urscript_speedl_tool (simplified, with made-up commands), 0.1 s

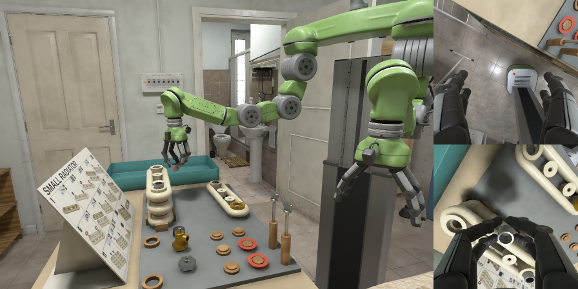R -163 282 969, 1 100 0, 85 -1 -52, 5, tips 18 -12 144, 18 8 143, -18 21 146, -18 -22 146. L 338 248 505, 0 100 0, -64 0 77, 126, tips 18 74 147, 18 -74 147, -18 -74 147, -18 74 147. Base. Camera 458, 0 21 98, 100 2 0

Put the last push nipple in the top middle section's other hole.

right: speedl(in_tool([0.032, -0.259, -0.028, 0.00, 0.00, 0.00]), a=5)
right: rq_move(246)
right: set_thumb([0.000, 0.000, 0.000])
right: set_index([0.000, 0.000, 0.000])
right: set_middle([0.000, 0.000, 0.000])
right: set_ring([0.000, 0.000, 0.000])
left: speedl(in_tool([0.000, 0.000, 0.000, 0.00, 0.00, 0.00]), a=5)
left: rq_move(0)
left: set_thumb([0.000, 0.000, 0.000])
left: set_index([0.000, 0.000, 0.000])
left: set_middle([0.000, 0.000, 0.000])
left: set_ring([0.000, 0.000, 0.000])
set_base([0.000, 0.000, 0.00])
